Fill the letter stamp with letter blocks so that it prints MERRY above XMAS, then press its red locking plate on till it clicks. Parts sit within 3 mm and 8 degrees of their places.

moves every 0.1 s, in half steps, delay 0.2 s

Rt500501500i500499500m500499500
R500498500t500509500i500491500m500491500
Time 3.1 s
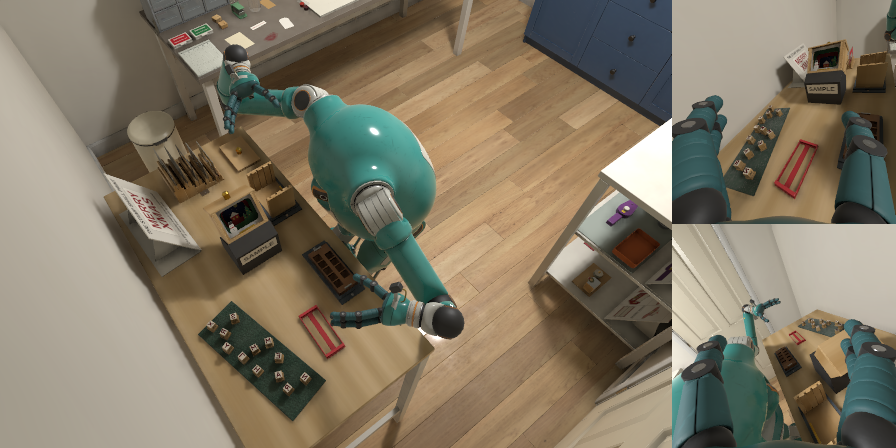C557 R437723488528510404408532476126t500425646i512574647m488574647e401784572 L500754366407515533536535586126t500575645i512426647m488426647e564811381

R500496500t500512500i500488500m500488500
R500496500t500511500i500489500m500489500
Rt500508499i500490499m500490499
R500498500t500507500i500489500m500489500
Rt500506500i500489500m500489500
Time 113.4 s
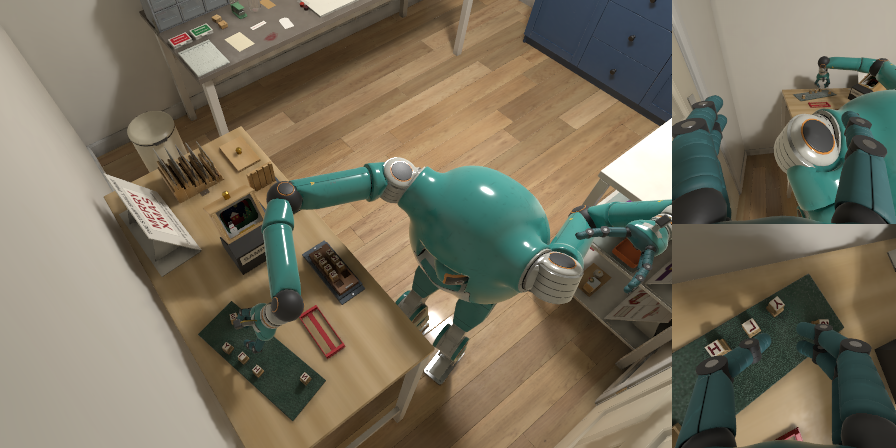C557 R431791357443582506477477594027t500477645i512522646m488522647e460742430 L644733376411509456456501590126t500575645i512426647m488426647e673789438

R456510486498548502500
R466508488498538502500
R476508492500526500500
R488504494500514500500
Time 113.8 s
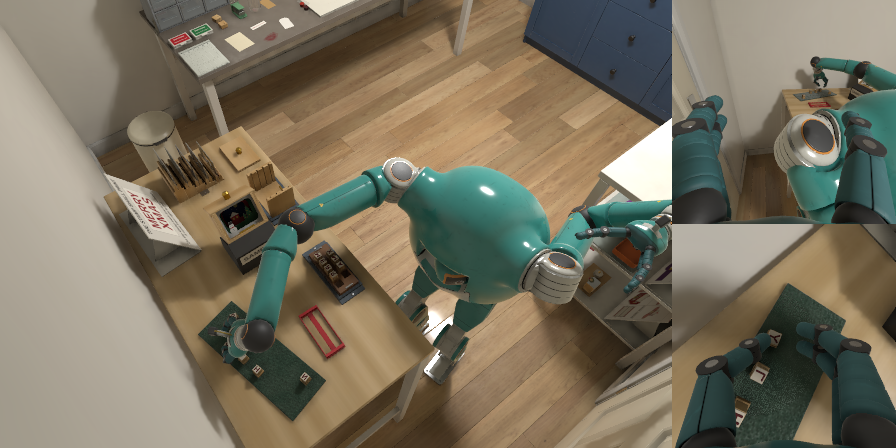C557 R419794354450582527517478596027t500477645i512522646m488522647e468747412 L644733376411509456456501590126t500575645i512426647m488426647e673789438

R494502498500506500500
R498500500500502500500
hold
hold
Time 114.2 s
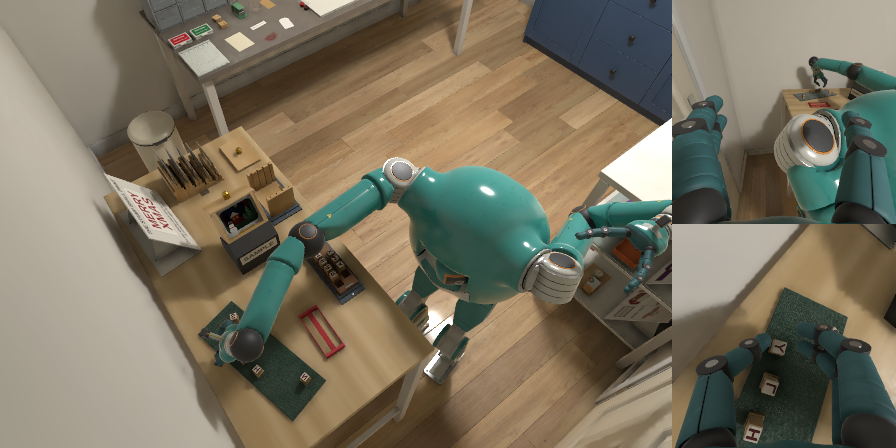C557 R416795354453582533526478594027t500477645i512522646m488522647e474749403 L644733376411509456456501590126t500575645i512426647m488426647e673789438

hold
R502510496
R504520494500498502500
R504526496
R500522498
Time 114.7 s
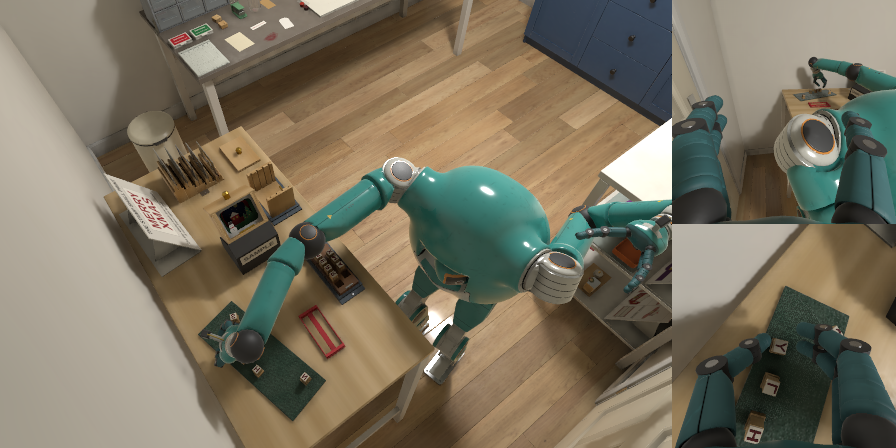C557 R417796353453582532526478594027t500477645i512522646m488522647e474750403 L644733376411509456456501590126t500575645i512426647m488426647e673789438

R500514500
R500506500
R500502500
hold
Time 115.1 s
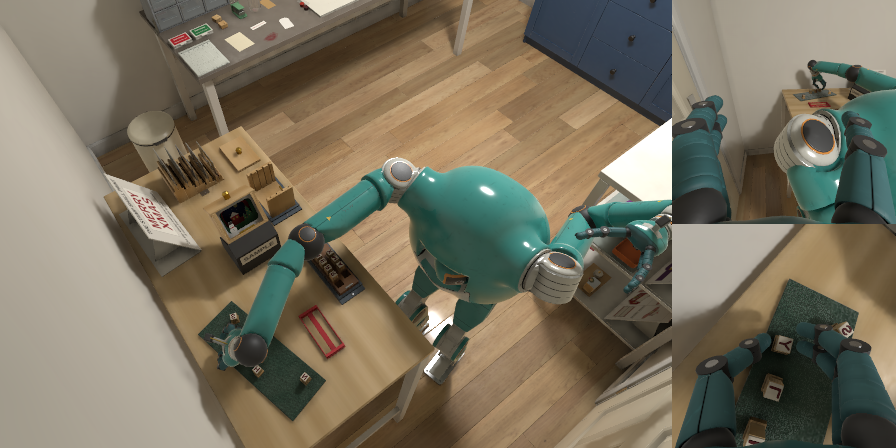C557 R417800353452582532526478594027t500477645i512522646m488522647e474752403 L644733376411509456456501590126t500575645i512426647m488426647e673789438

hold
R500502500500500498500t500503500i500496500m500495500
R500504500t500511500i500490500
Ri500494500m500495500
Rt500504500i500495500m500494500
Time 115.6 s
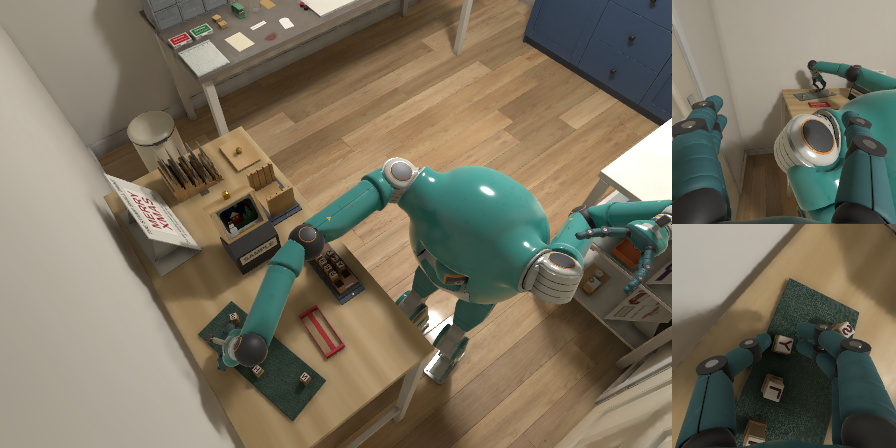C557 R417801353452582532526478594027t500477645i512521646m488521647e474752403 L644733376411509456456501590126t500575645i512426647m488426647e673789438

Rt500503500i500496500m500494500
R500498502t500502499i500498499m500498499
R500488502t500506497i500496498m500497498
R500476500t500509496i500495498m500495497
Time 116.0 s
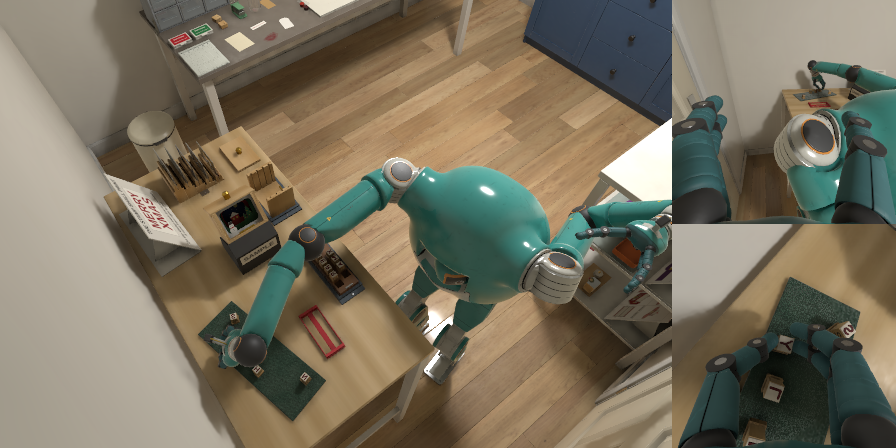C557 R417801353453582532526478594013t500485645i512514647m488516647e474752403 L644733376411509456456501590126t500575645i512426647m488426647e673789438

R500460500
R502452500500498500500t500506498m500493497
R508466506498490500500m500491497
R516486510498482498500
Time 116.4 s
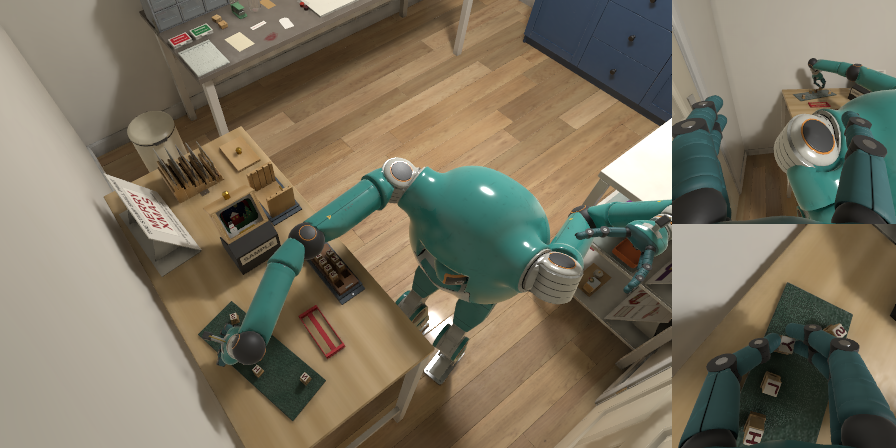C557 R417796353453582532526478594007t500488644i512509645m488517647e474750403 L644733376411509456456501590126t500575645i512426647m488426647e673789438

R524494518498472498500
R534492522498464498500
R540492526498460496500
R550492532498452496500
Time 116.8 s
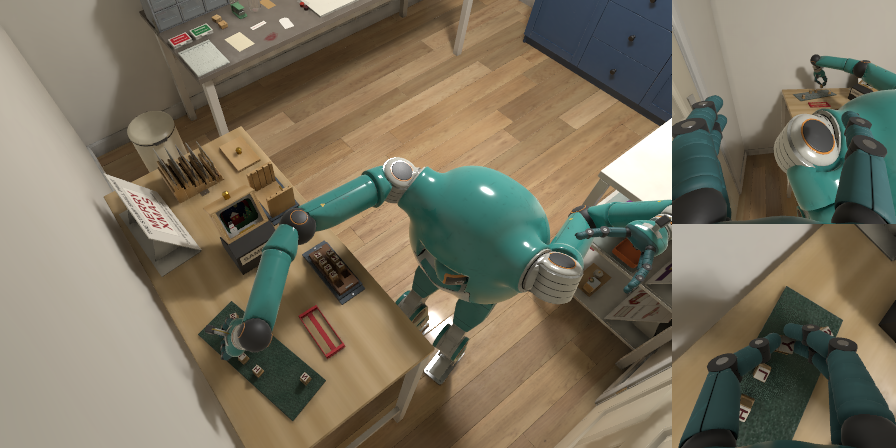C557 R421791355449583524512479597007t500488644i512508644m488517647e467745414 L644733376411509456456501590126t500575645i512426647m488426647e673789438

R558492538498442494500
R564490542498434492500
R570490546498426492500
R576490546498422492500
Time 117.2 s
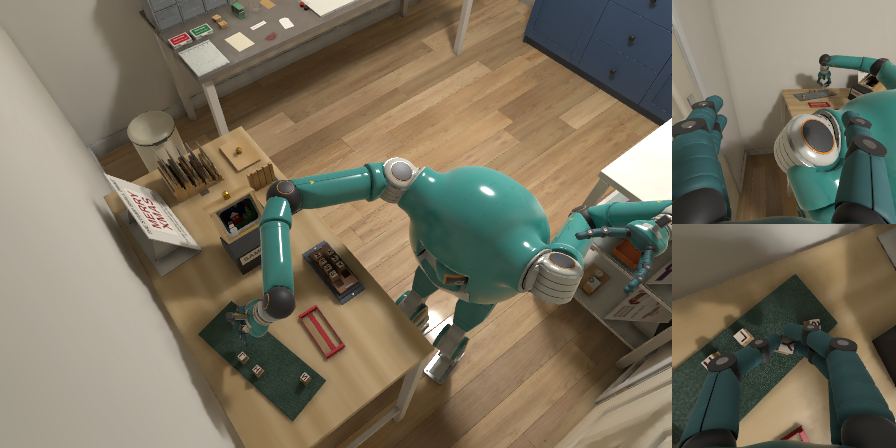C557 R431789361446584503476481595007t500488644i512508644m488517647e459742434 L644733376411509456456501590126t500575645i512426647m488426647e673789438

R576492546500420490500
R574494546502420490500
R572496546502420492500
R574496546502420492500
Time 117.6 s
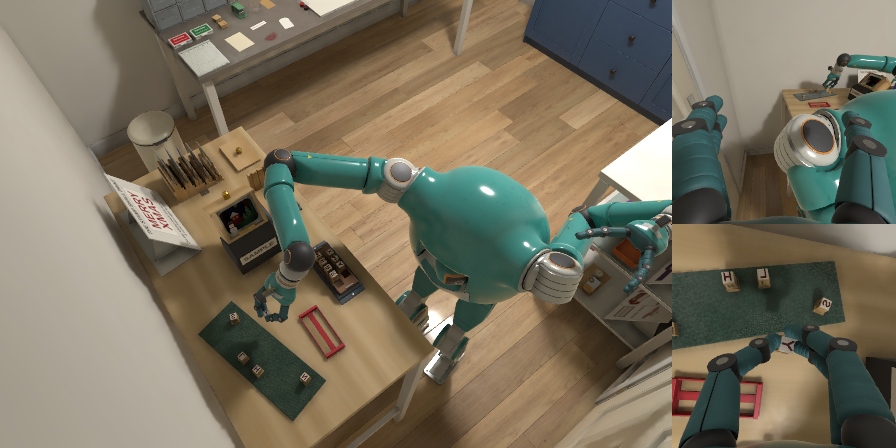C557 R448787371458586473426485566007t500488644i512508644m488517647e456740459 L644733376411509456456501590126t500575645i512426647m488426647e673789438

R574496544504420492500
R572498542504418492500
R574502542506418492500
R574502542506420494500
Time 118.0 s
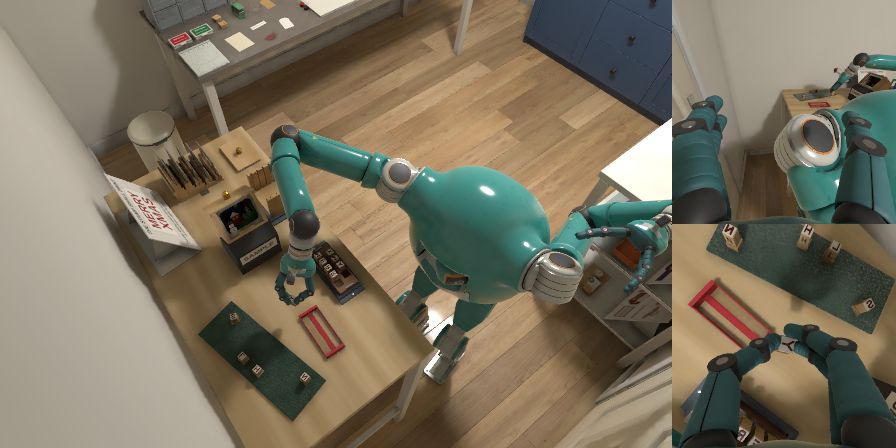C557 R465786381484589457402488512007t500488644i512508644m488517647e460739479 L644733376411509456456501590126t500575645i512426647m488426647e673789438

R572502540506420496500
R568504538506424496500e506494508
R562504532506432496500
R550504524506446498500
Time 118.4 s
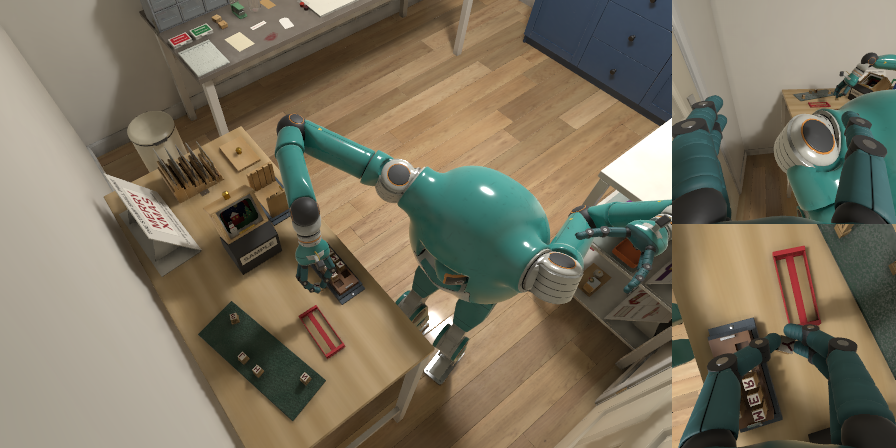C557 R482786390513591460412492453007t500488644i512508644m488517647e463738488 L644733376411509456456501590126t500575645i512426647m488426647e673789438

R534504518504462500500
R520504512502478500500
R510504504502488498500
R504502500
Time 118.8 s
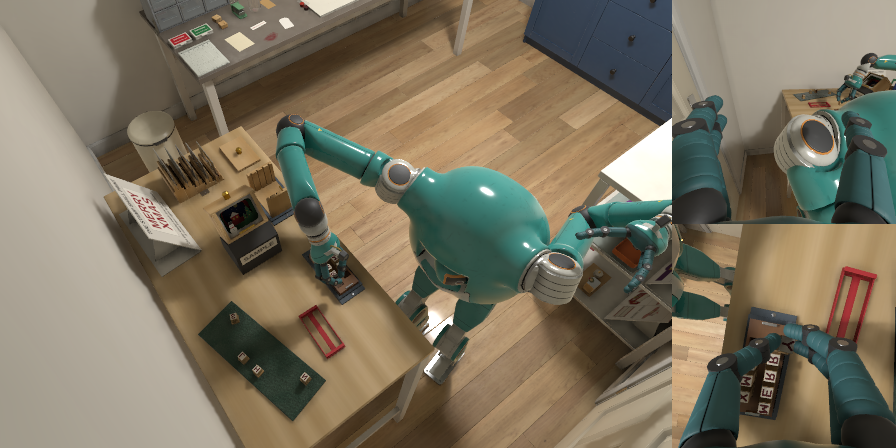C557 R494787397528592472439495421007t500488644i512508644m488517647e463738486 L644733376411509456456501590126t500575645i512426647m488426647e673789438

hold
R500500500
hold
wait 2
R496506502
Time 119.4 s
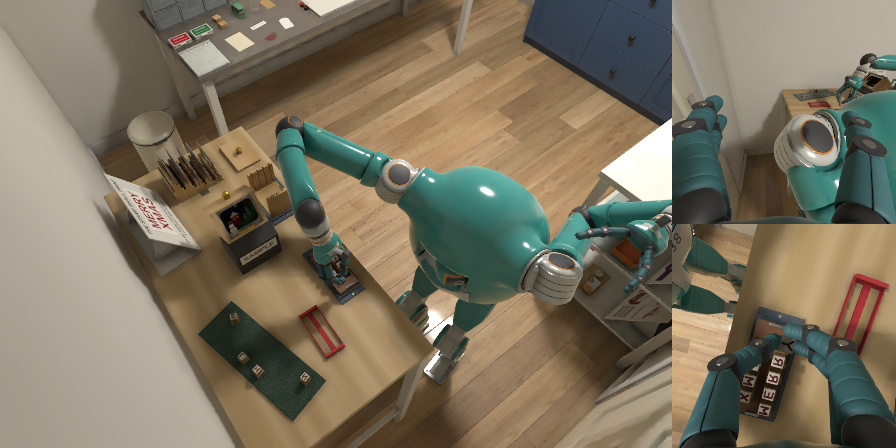C557 R495788397530592474443496418007t500488644i512508644m488517647e462738485 L644733376411509456456501590126t500575645i512426647m488426647e673789438

R494512502498500500500
R496518502
R500524502
R500522502
R500518502t500504499m500490497
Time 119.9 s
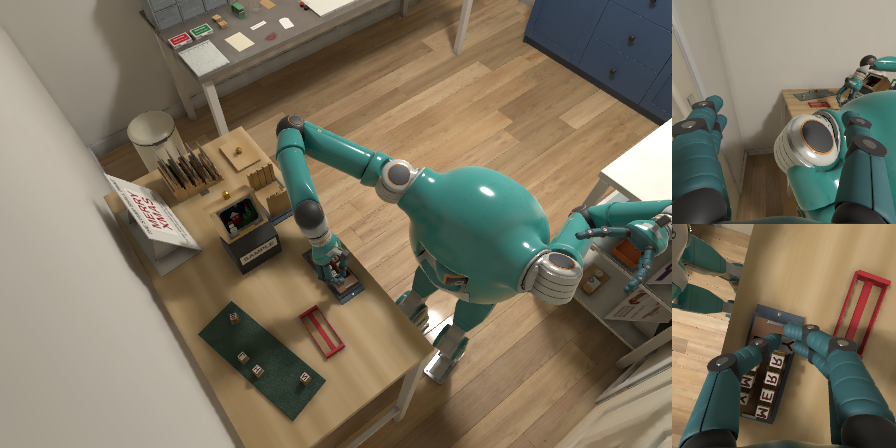C557 R494790398530592474443495418007t500488644i512508644m488517647e463739486 L644733376411509456456501590126t500575645i512426647m488426647e673789438

R500514502
R500510500
R498506494
R498504492498500502500
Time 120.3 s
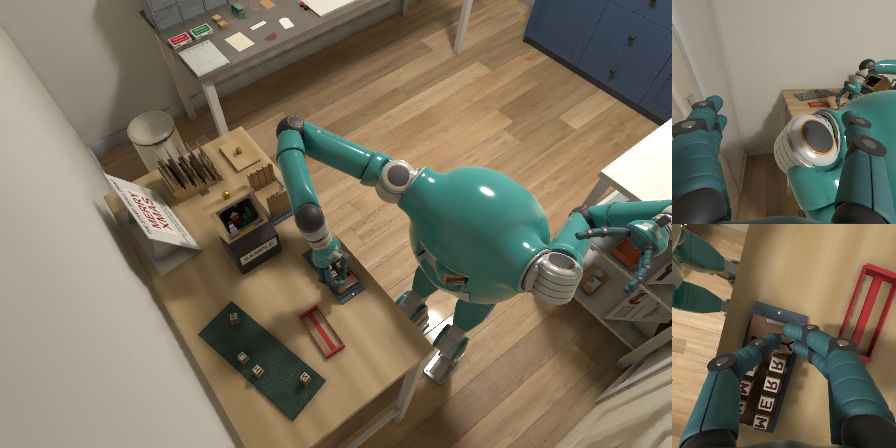C557 R495794398530592474443495418007t500487645i512508644m488516647e463740487 L644733376411509456456501590126t500575645i512426647m488426647e673789438

R500504498486500502500t500506498i500499500
R500508508474500502500
R500508514468500502500
R500508512470500502500
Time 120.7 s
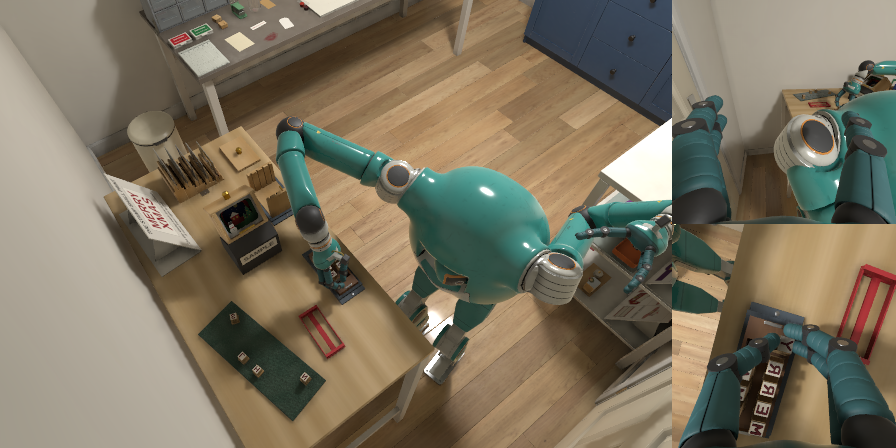C557 R494796397529591470443491418007t500487645i512508644m488515647e463740488 L644733375411509456456501590126t500575645i512426647m488426647e673789438

R500504506482500500500
hold
R500500500
hold
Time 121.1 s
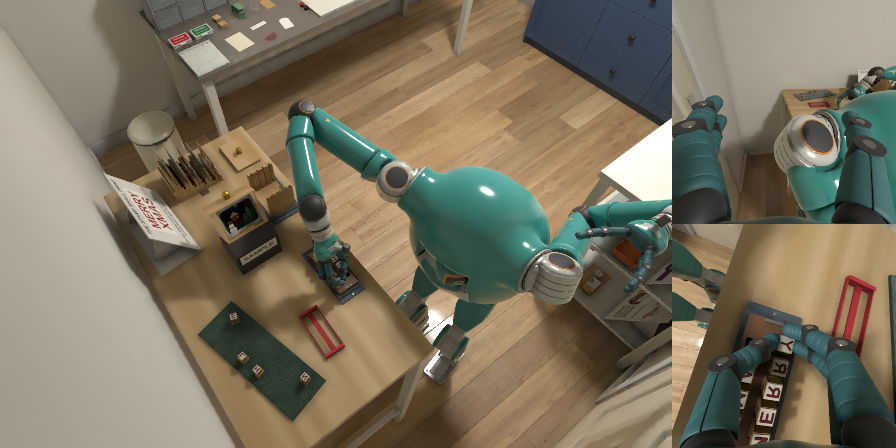C557 R494797399528583452443475422007t500487645i512507644m488516647e471737500 L644733376411509456456501590126t500575645i512426647m488426647e673789438

hold
R500502500t500505499m500493498
Rt500502499m500498499
Rt500499500i500501500m500501500
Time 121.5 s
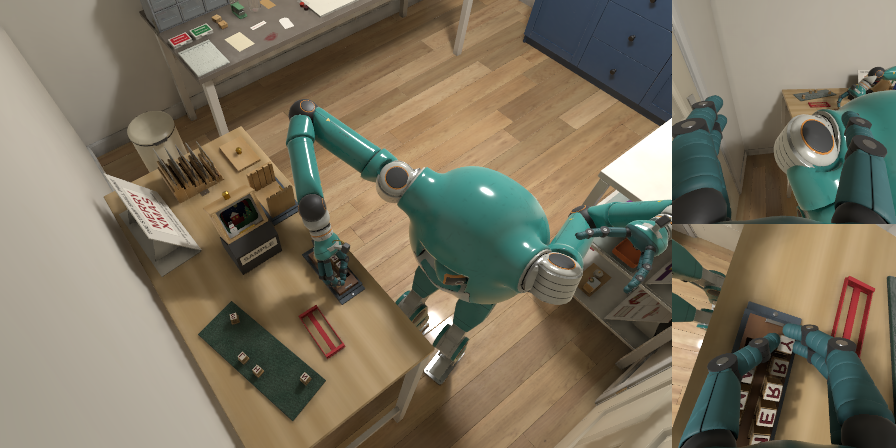C557 R494797399529583452443475422007t500487645i512507644m488516647e471737501 L644733376411509456456501590126t500575645i512426647m488426647e673789438

Rt500498500i500502500m500502500
R500490500t500496500i500504500m500503500
R502478500t500495500i500505501m500504500
R500466500t500492500i500511501m500506500
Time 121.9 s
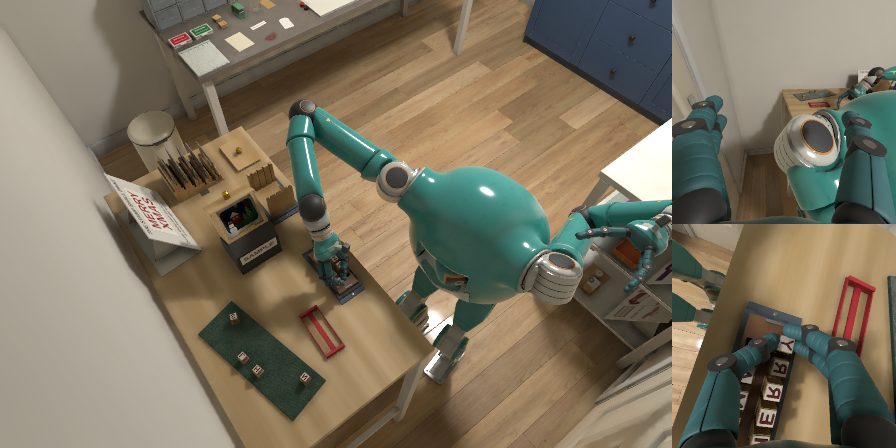C557 R494797399529583452443475422009t500486645i512508644m488517647e471737501 L644733376411509456456501590126t500575645i512426647m488426647e673789438

R500460498i500510502m500503500
R498472488500506500500i500509501
R494488474500518500500i500505501
R486492452500534498500
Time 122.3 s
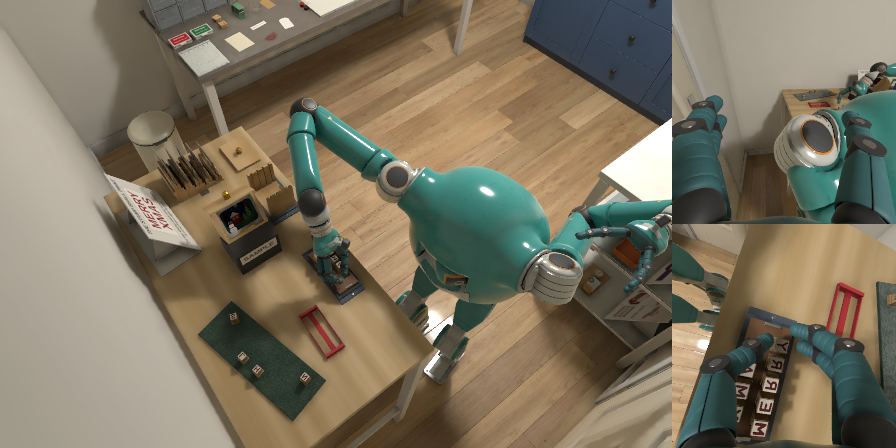C557 R495790399528583452443475422023t500479645i512516645m488522647e472736501 L644733376411509456456501590126t500575645i512426647m488426647e673789438

R482490432500548498500
R480488420500558498500i500501500e456510418
R478486414500564500500
R476484406498568500500
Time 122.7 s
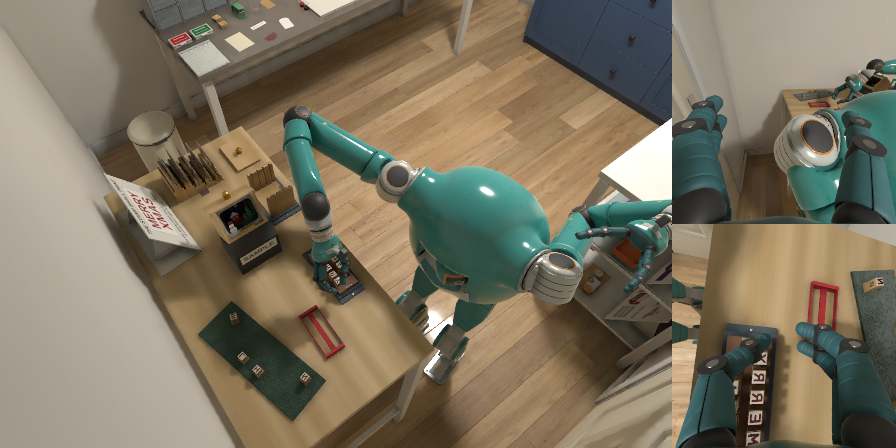C557 R491788389517583447426476438027t500477645i512521646m488522647e466738493 L644733376411509456456501590126t500575645i512426647m488426647e673789438

R474484400498572498500
R474482396498576498500
R474482396498576500500
R476484404496570502500
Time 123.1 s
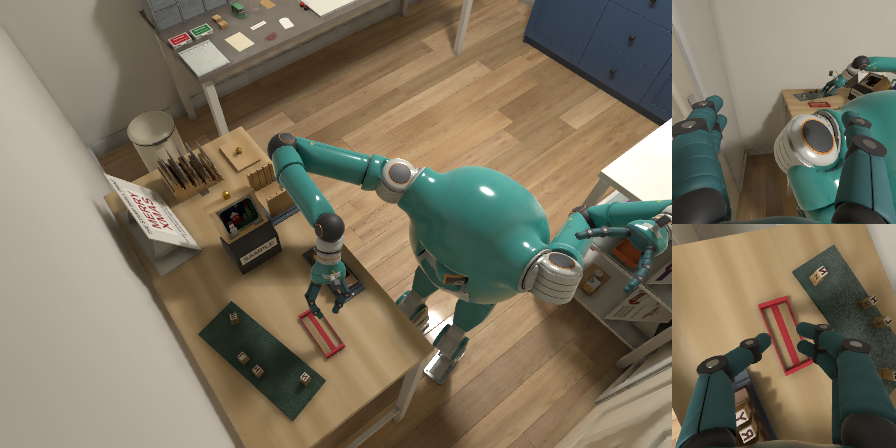C557 R485784368490583445404477482027t500477645i512522646m488522647e457740467 L644733376411509456456501590126t500575645i512426647m488426647e673789438

R480488416496560502500e529484378
R484490436498548500500
R488492456500532500500
R492498476500518500500
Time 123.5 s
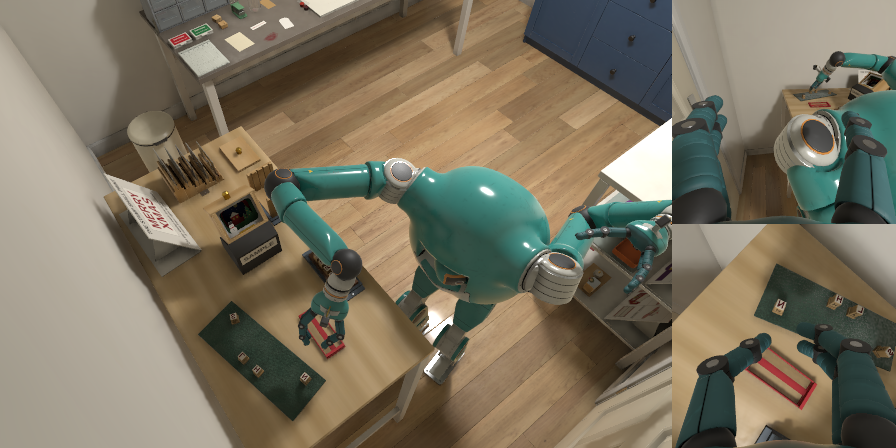C557 R479781347465582455408478532027t500477645i512522646m488522647e459738435 L644733376411509456456501590126t500575645i512426647m488426647e673789438

R496500490498510502500
R498500498
R500500498500500500500
R500500500
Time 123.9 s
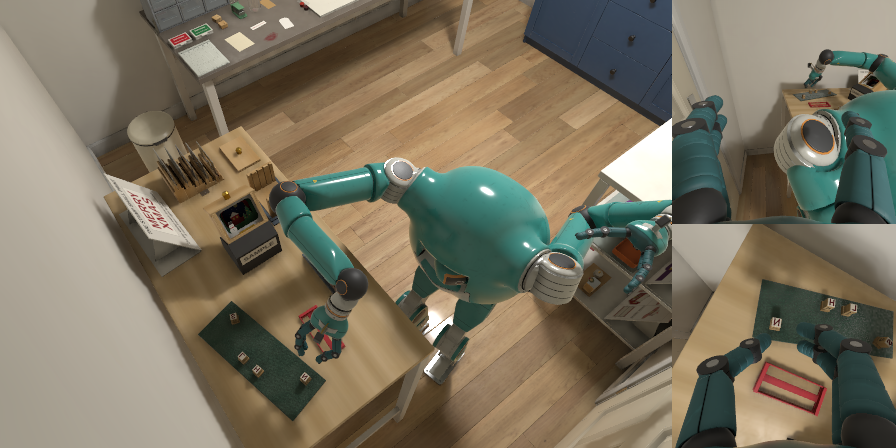C557 R477780341457582462415478547027t500477645i512522646m488522647e462737426 L644733376411509456456501590126t500575645i512426647m488426647e673789438

R500500500
hold
B500501495
B500502482
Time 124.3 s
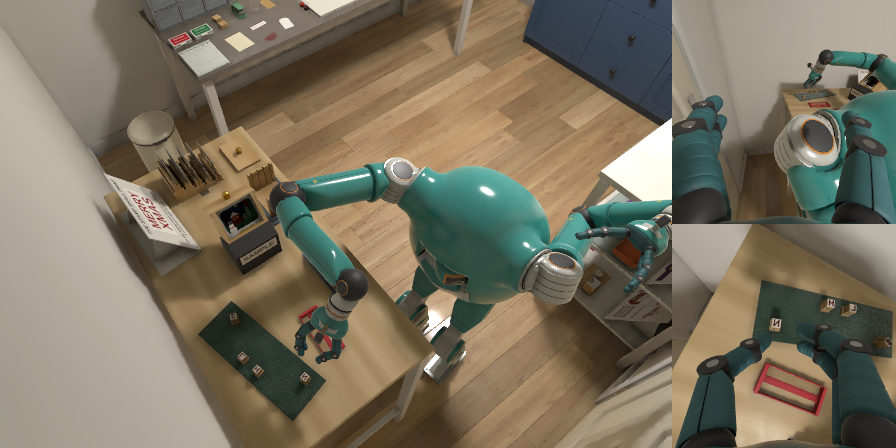C557 R477780341457582462415478547027t500477645i512522646m488522647e462737426 L644733376411509456456501590126t500575645i512426647m488426647e673789438

B500504467
B500506453
B500507442
B500508435
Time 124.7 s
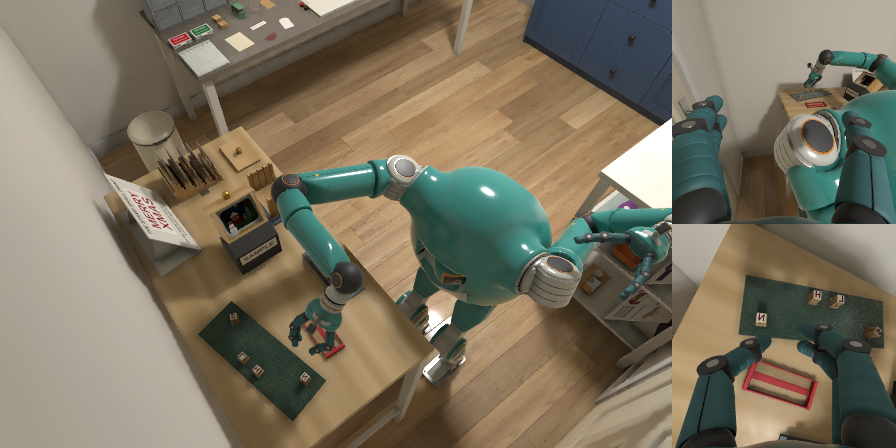C557 R472780348455582465418478553027t500477645i512522646m488522647e463737432 L641733371408509462462501593126t500575645i512426647m488426647e674789433

B500508432
B500508431
B500508435
B500507442
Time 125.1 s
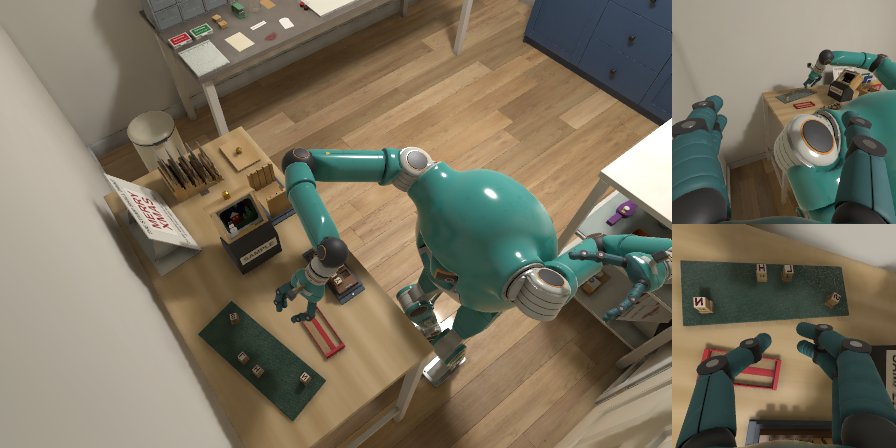C557 R461780371448582475431478569027t500477645i512522646m488522647e469737454 L630733360402509482482501598126t500575645i512426647m488426647e676789414

B500506453
B500504466
B500502481
hold
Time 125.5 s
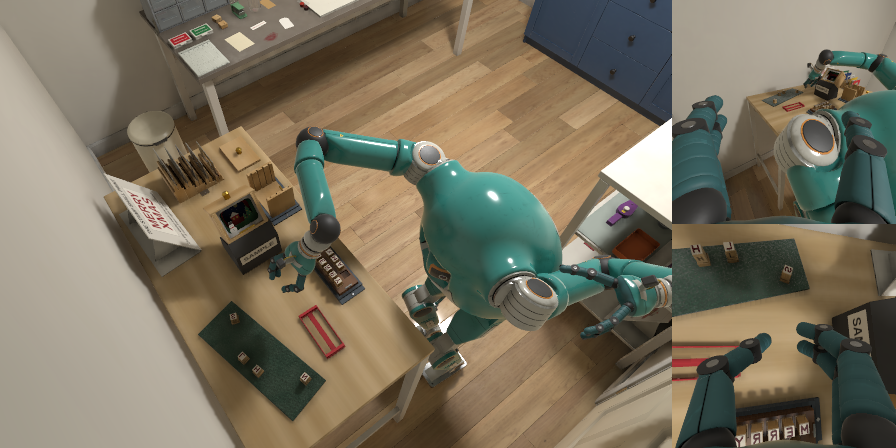C557 R455780391445582484443478579027t500477645i512522646m488522647e477737474 L620733352400509498498501600126t500575645i512426647m488426647e674789396

hold
hold
hold
R490504494
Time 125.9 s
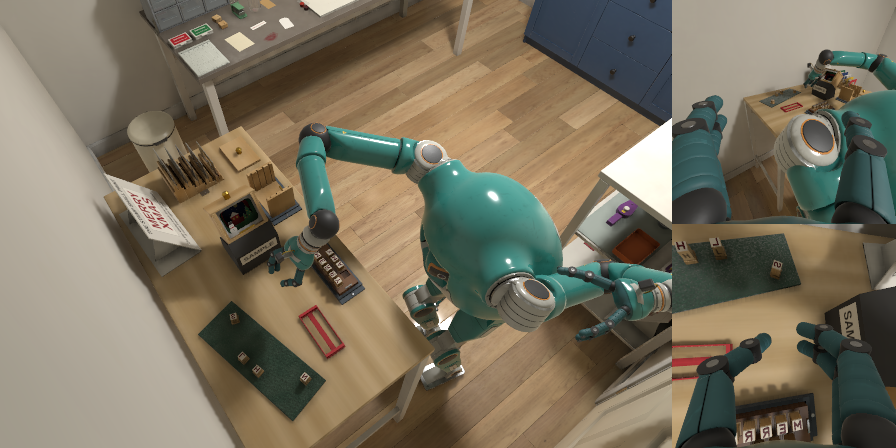C557 R454780394445582485445478580027t500477645i512522646m488522647e479737477 L619733351400509500500501600126t500575645i512426647m488426647e673789393

R476512484
R454522470
R432530458
R414538448
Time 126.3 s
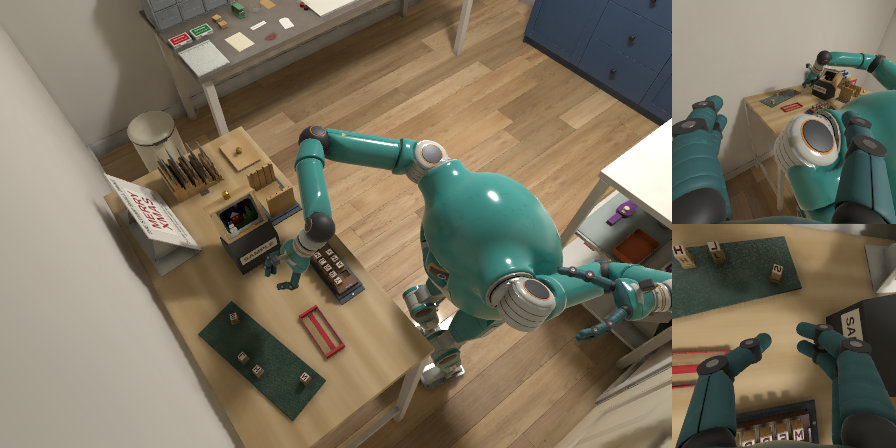C557 R451782391445582485445478580027t500477645i512522646m488522647e479738475 L619733351400509500500501600126t500575645i512426647m488426647e673789393

R406542442
R412538446
R426532454498498502500
R446524466
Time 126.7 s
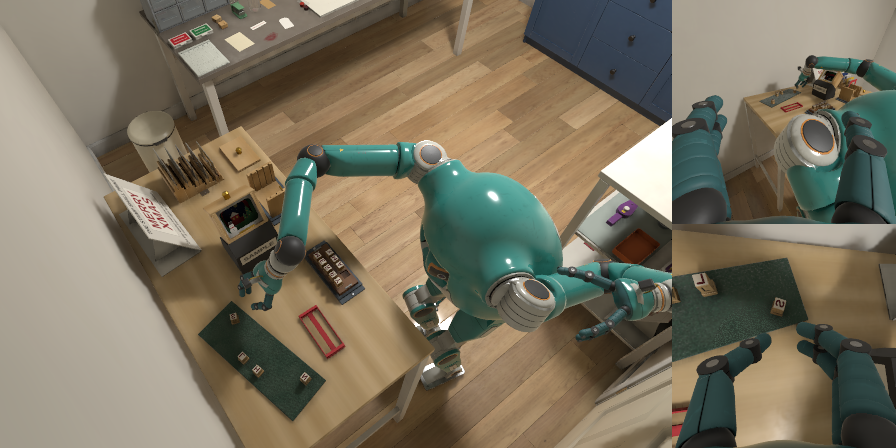C557 R432790380445582485445478580027t500477645i512522646m488522647e478745464 L619733351400509500500501600126t500575645i512426647m488426647e673789393

R464516476
R480508486
R490504494
hold
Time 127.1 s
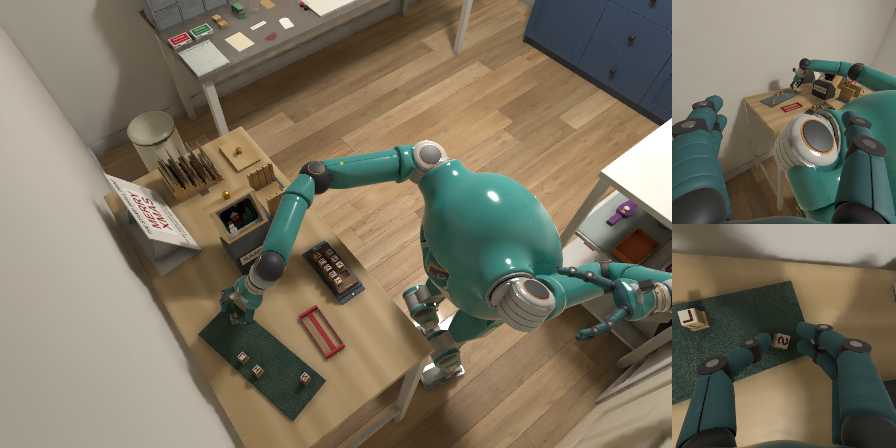C557 R421795373445582484444478580027t500477645i512522646m488522647e479749453 L619733351400509500500501600126t500575645i512426647m488426647e673789393

hold
hold
R498508502500498500500
R496516502
R496522502
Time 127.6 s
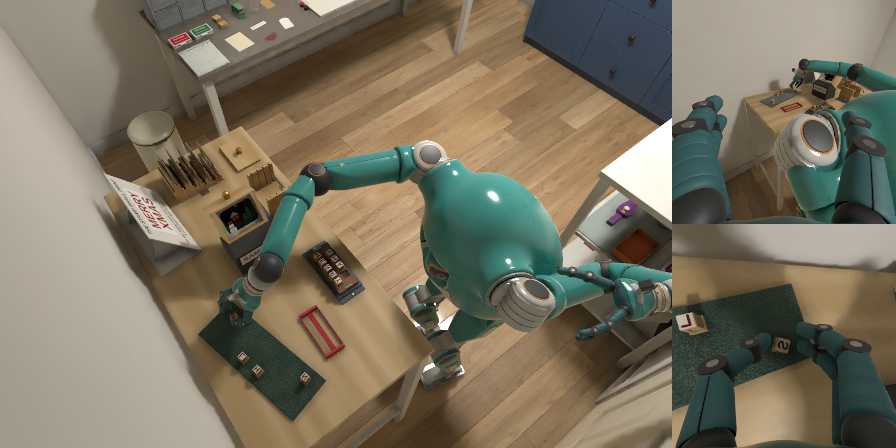C557 R420795373445582484444478580027t500477645i512522646m488522647e479750452 L619733351400509500500501600126t500575645i512426647m488426647e673789393

R498520500
R500514500
R500508500
hold
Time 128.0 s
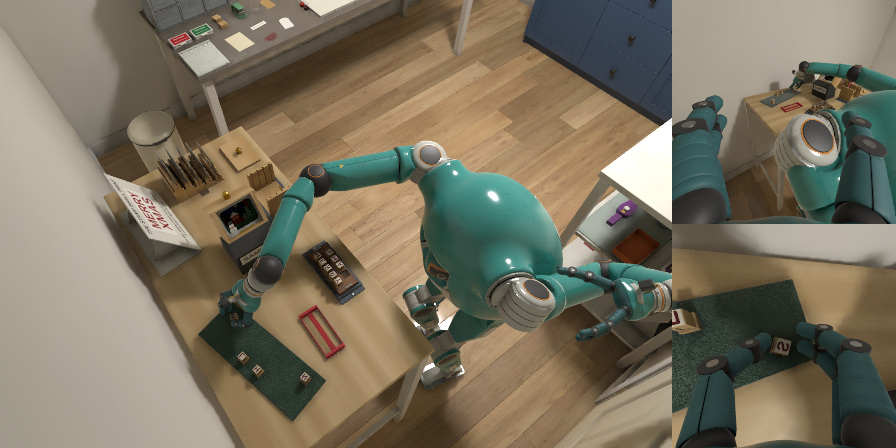C557 R419799373445582484444478580027t500477645i512522646m488522647e479752452 L619733351400509500500501600126t500575645i512426647m488426647e673789393

hold
hold
Rt500508500i500492500m500494499
R500502498t500510500i500490500
Rt500505500i500496500m500494500
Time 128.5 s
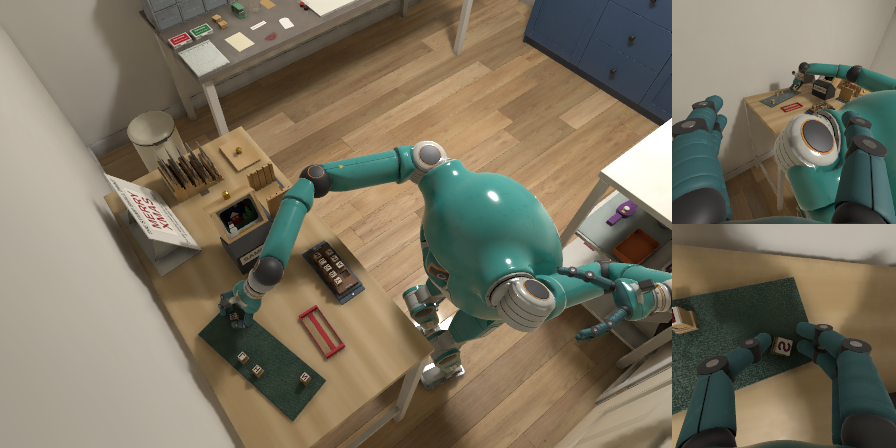C557 R419800373445582484444478580027t500477645i512522646m488522647e479752452 L619733351400509500500501600126t500575645i512426647m488426647e673789393

Rt500505500i500495500m500495500
Rm500496500
R500498502t500501500i500499500m500499500
R500488502t500503499i500499499m500497499
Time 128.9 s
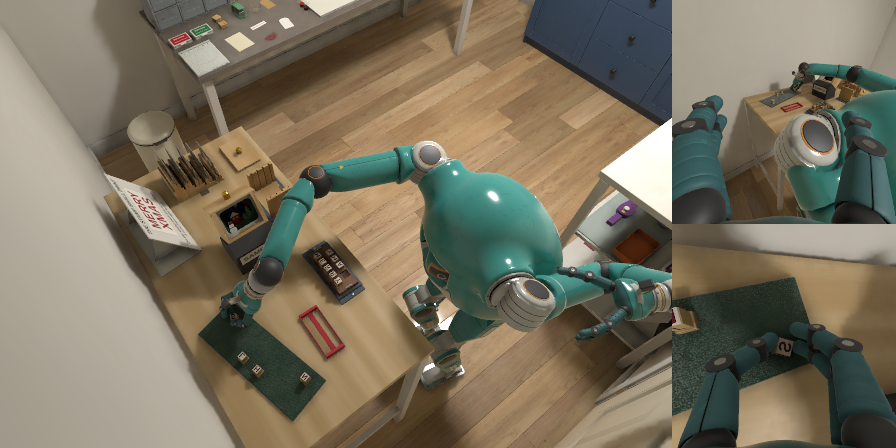C557 R419801373445582484444478580013t500485646i512514647m488516647e479753452 L619733351400509500500501600126t500575645i512426647m488426647e673789393

R500476500t500506497i500497498m500495498
R502460498t500508496i500495498m500493497
R504452500500498498500t500507497
R510464506500492498500t500507498m500492497
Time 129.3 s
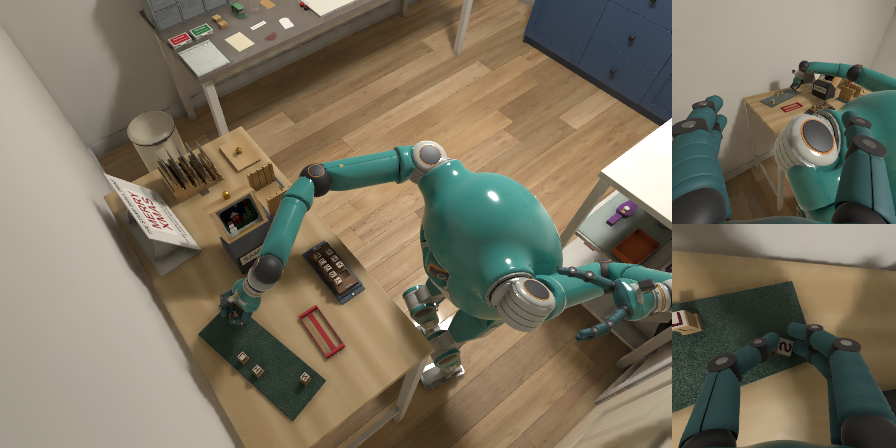C557 R419797373445582484444478580010t500487645i512512645m488516647e479751452 L619733351400509500500501600126t500575645i512426647m488426647e673789393

R524484512502484500500t500506498m500491497
R546490522506468498500i500499500
R566488530510454498500i500499500
R584486538512442498500
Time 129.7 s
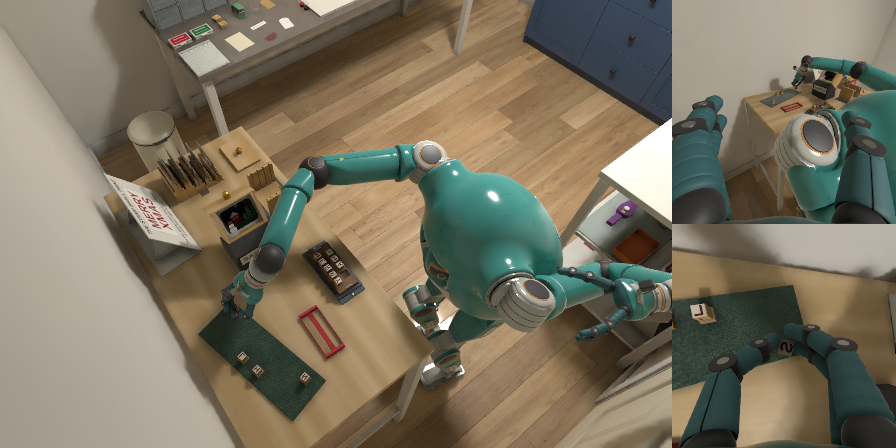C557 R424790375447582479436477573007t500488645i512508644m488516647e479747456 L619733351400509500500501600126t500575645i512426647m488426647e673789393

R598488542512434498500
R602488544512430500500
R602492544514428500500
R602494544514428502500e512488570
